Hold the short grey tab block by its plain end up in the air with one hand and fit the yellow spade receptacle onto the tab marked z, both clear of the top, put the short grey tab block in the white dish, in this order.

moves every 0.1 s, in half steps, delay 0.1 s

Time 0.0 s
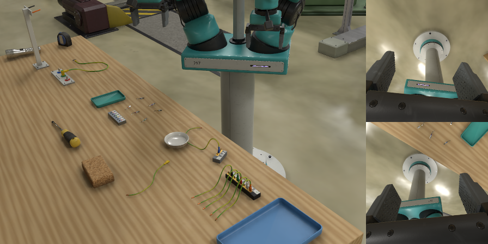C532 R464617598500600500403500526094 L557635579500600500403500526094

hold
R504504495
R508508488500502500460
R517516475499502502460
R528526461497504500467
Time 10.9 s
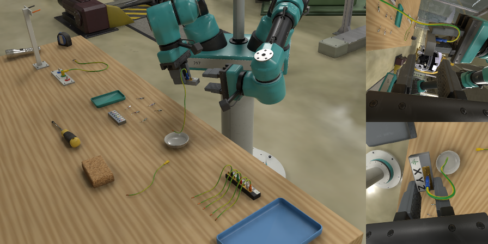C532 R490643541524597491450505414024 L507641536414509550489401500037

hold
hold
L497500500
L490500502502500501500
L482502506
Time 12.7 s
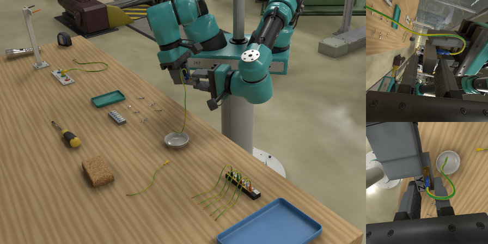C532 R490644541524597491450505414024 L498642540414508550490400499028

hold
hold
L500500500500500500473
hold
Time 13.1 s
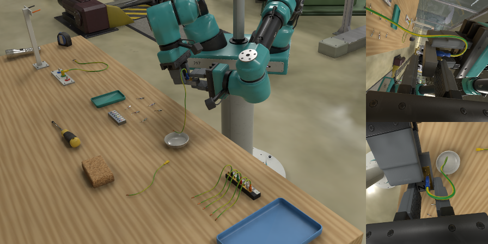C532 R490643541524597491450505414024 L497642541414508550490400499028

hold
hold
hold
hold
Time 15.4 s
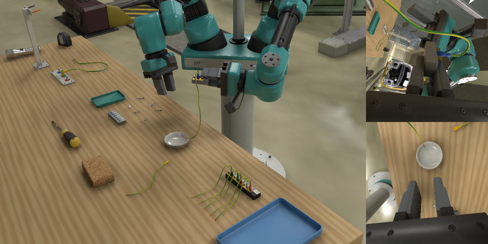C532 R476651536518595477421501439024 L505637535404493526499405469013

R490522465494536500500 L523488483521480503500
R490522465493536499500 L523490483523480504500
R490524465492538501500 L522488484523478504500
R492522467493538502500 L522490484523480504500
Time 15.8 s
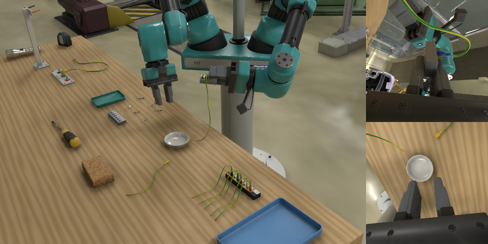C532 R474657529510594468407498464024 L510635532401487509507412454013

R492522469494536500500 L522490484521480503500
R492522469493534499500 L522492484521480503500
R491522468492536501500 L522490484521480503500
R489524467494538500500 L522490484521480503500
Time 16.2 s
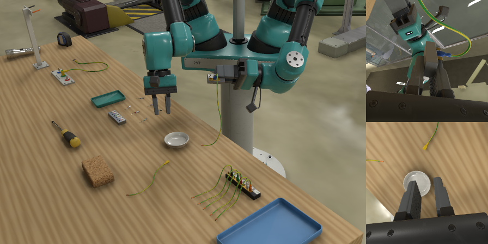C532 R473661522501593462400497491024 L514633528402485491518421441013

R489522467494538500500 L523490486521480503500
R489522467493538502500 L519492487519484503500
R492524467492538501500 L513496490513490500500
R491524468493538499500 L508498494507494501500
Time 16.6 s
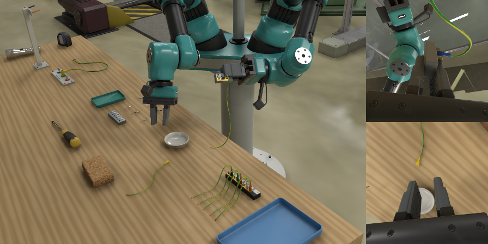C532 R470666515489591460402497520024 L519631525404486475528431433013

R491522468494538500500 L504498498
R491524468493536502500
R491526468493536502500
R494532471494532500500
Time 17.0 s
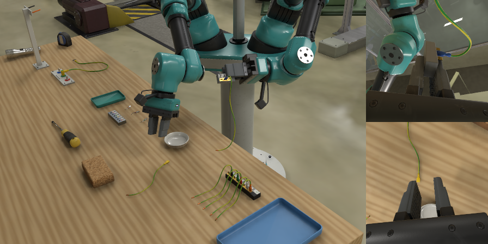C532 R468671508478589460411498546024 L520631524405486472530434431013

R499540473494524500500
R504546477496514502500
R509550481499508502500
R510546485
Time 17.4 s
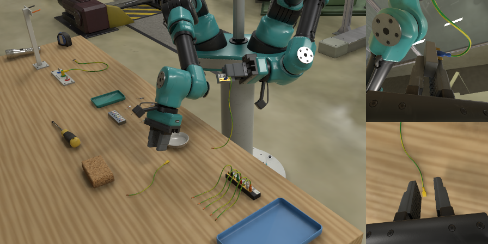C532 R468680502470588462422500562024 L520631524405486472530434431013

R508534491
R504520495
hold
hold
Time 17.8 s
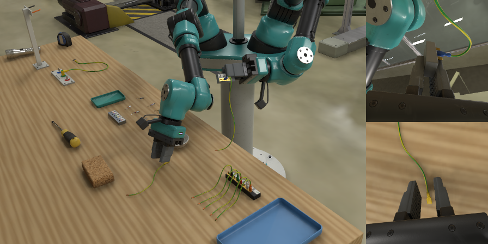C532 R470687500469587463423500563024 L520631524405486472530434431013

hold
hold
hold
R501502498500500500492
R501506498
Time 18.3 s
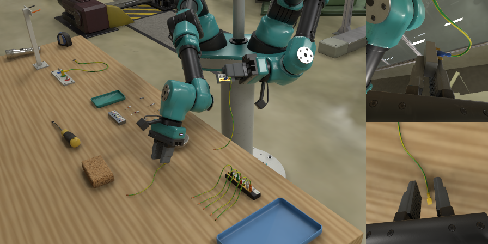C532 R470687500469587463423500563024 L520631524405486472530434431013

R501508498
R500508497
R500508497498502499500
R500510500
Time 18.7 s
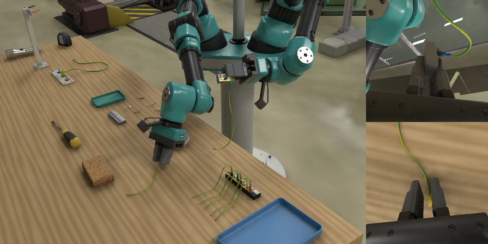C532 R470689499469587462423500563016 L520631524405486472530434431013

R500510500500500500500
R500510500
R500508500
R500506500
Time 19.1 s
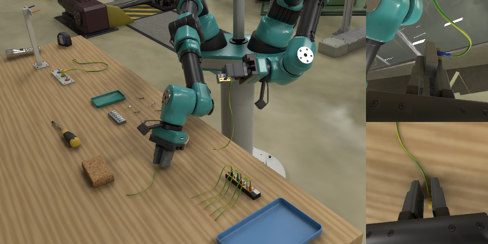C532 R470691499469587462423500564016 L520631524405486472530434431013

R500510500
R500500500
hold
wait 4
R500500500500500500484
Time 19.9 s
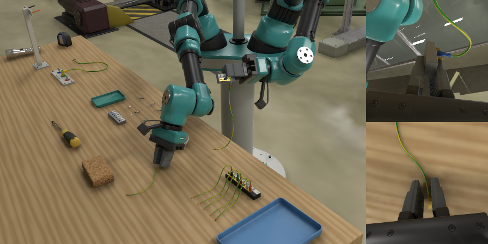C532 R470691499469587462423500564016 L520631524405486472530434431013

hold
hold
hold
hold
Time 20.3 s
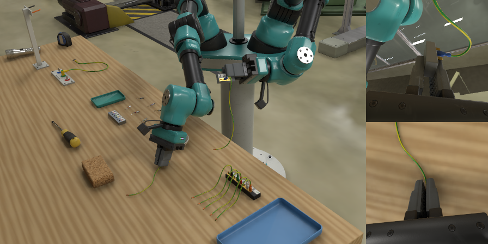C532 R470691499469587462423500564004 L520631524405486472530434431013

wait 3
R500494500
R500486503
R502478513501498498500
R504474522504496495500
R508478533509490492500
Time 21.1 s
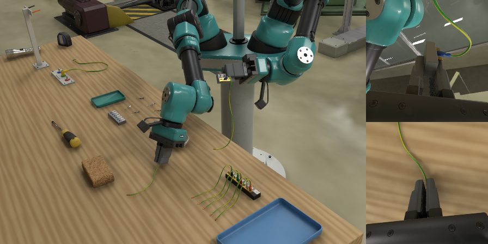C532 R470689500470588462423500563004 L520631524405486472530434431013

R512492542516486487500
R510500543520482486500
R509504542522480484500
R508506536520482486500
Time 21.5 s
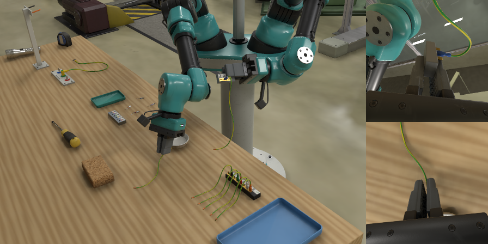C532 R472686508480593469417501555005 L520631524405486472530434431013

R508510528516486487500
R505508515509492492500
R500506506
hold
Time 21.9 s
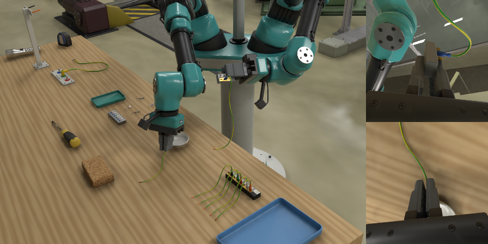C532 R474688514491597478411502546004 L520631524405486472530434431013

hold
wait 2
R500502500
R500504500
hold
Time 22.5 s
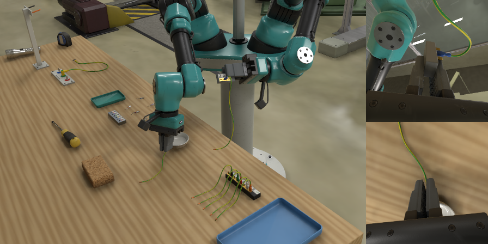C532 R474688514491597478411502546004 L520631524405486472530434431013

R500500500500500500510
hold
hold
hold
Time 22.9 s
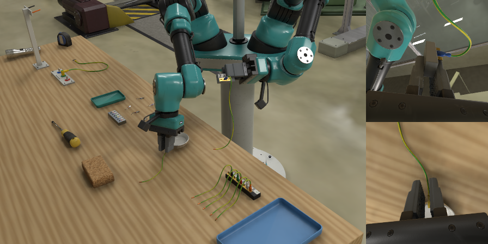C532 R474689514491597478411502546014 L520631524405486472530434431013

hold
hold
R500500500500502494500
R499502502496504489500
R497502503494508482500
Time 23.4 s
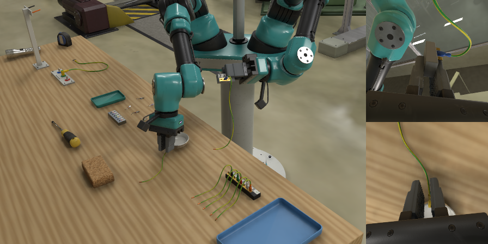C532 R474689514494597478412505547014 L520631524405486472530434431013

R499500502491512474500
R497500500489514470500
R496502502491514468500
R497502503489512467500
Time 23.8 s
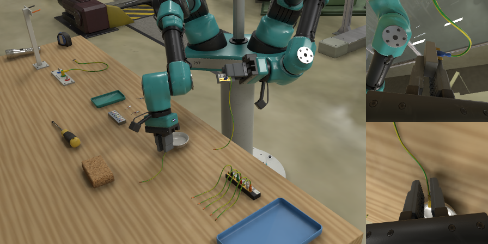C532 R473689515510595471420525554014 L520631524405486472530434431013

R499502504488512468500
R497502503488510468500
R499500502485508469500
R496500502485510469500
